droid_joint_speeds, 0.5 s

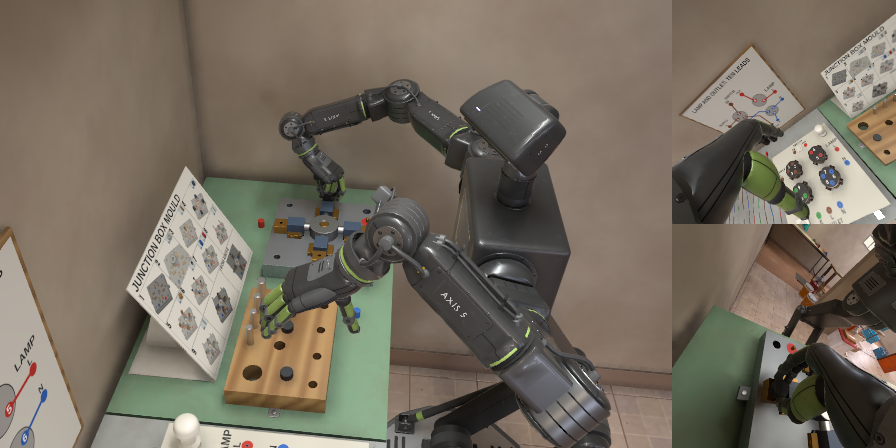R joints 94 57 -113 69 -63 106 28, 405 -429 88, 0 0 -100, -94 33 0, 17, tips 7 29 123, 25 60 125, 6 64 125, -10 42 56, -22 41 51. L joints 12 115 31 102 112 -89 23, 352 388 471, 0 0 -100, -100 0 0, 96, tips 15 12 123, 21 -106 124, 4 -106 125, -13 -107 122, -28 -104 102. Torso joints 420. Base. Camera 278 1019 1173, 6 -77 -63, -99 -10 3

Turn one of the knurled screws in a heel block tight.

[0.00, -0.02, 0.00, 0.03, -0.06, 0.02, -0.10, 0.62, -0.024, -0.077, 0.021, 0.007, 0.050, 0.010, 0.002, 0.055, 0.015, 0.002, -0.004, 0.006, -0.001, 0.000, 0.007, 0.00, 0.00, 0.00, 0.00, 0.00, 0.00, 0.00, 0.00, 0.000, 0.000, 0.000, 0.000, 0.000, 0.000, 0.000, 0.000, 0.000, 0.000, 0.000, 0.000, 0.000, 0.000, 0.000, 0.000, 0.000, 0.000, 0.000]
